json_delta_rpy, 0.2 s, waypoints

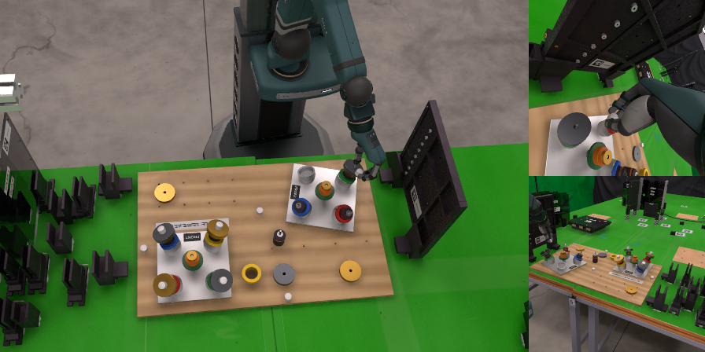R 517 79 152, 10 -21 -97, 89 45 -1, 10, tips 15 33 124, 22 57 125, 4 58 125. Base. Camera 1157 -405 1448, -46 15 -88, 22 97 6

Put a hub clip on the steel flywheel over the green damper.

{"arm": {"position": {"x": -29.8, "y": 18.7, "z": 3.2}, "rotation": {"roll": -4.1, "pitch": 2.0, "yaw": 7.9}, "grip": 0.00, "thumb": {"thumb_x": 1.1, "thumb_y": 8.5, "thumb_z": -2.2}, "index": {"index_x": -0.6, "index_y": -6.0, "index_z": -2.0}, "middle": {"middle_x": 0.2, "middle_y": -2.9, "middle_z": -1.1}}}
